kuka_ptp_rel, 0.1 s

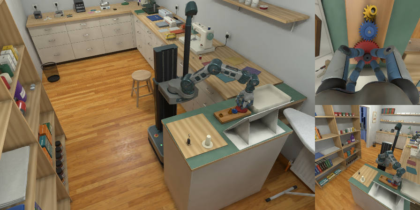R joints -12 -31 39 71 -18 74 -79, 519 370 957, -12 0 -99, -75 65 9, 32, tips 0 -26 157, 25 0 157, 0 25 157, -26 0 158. Torso joints 588. Base. Camera 1497 -742 2070, -72 28 -63, 39 92 -3

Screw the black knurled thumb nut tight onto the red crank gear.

PTP_REL {A1 1.77, A2 -2.13, A3 1.05, A4 -1.59, A5 -0.77, A6 0.55, A7 -10.04}
GRIP(31.3)
